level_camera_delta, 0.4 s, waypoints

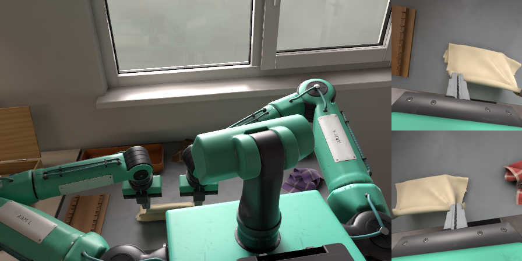R -25 727 751, -4 97 25, 100 2 7, 2. L -189 726 749, -4 97 26, 100 3 6, 2. Base. Camera 829, -2 52 85, 100 4 0

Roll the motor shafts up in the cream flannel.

R502521486505500500499 L500520487505500501498
